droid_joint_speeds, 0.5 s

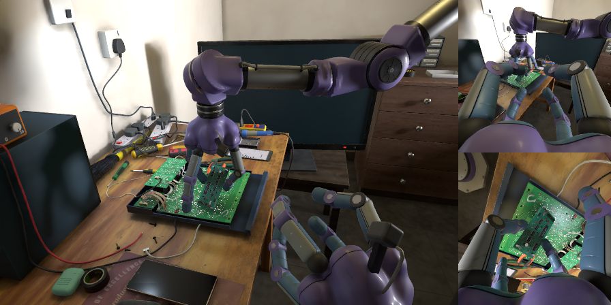R joints 48 -3 48 38 -119 84, 737 -226 86, 0 0 -100, 75 -66 0, 47, tips 0 -33 178, 115 0 177, 0 34 178, -121 0 175. L joints 25 8 62 135 -109 78, 642 75 205, 8 -100 5, -69 -2 72, 60, tips 0 39 179, 40 0 179, 0 -40 178, -40 0 179. Camera 805 399 506, -15 -87 -48, -98 18 -3

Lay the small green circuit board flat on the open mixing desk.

[-0.05, 0.02, 0.01, -0.02, 0.06, -0.05, 0.83, 0.000, 0.000, 0.000, 0.000, 0.000, 0.000, 0.000, 0.000, 0.000, 0.000, 0.000, 0.000, 0.00, 0.00, 0.00, 0.00, 0.00, 0.00, 0.70, 0.000, 0.000, 0.000, 0.000, 0.000, 0.000, 0.000, 0.000, 0.000, 0.000, 0.000, 0.000]
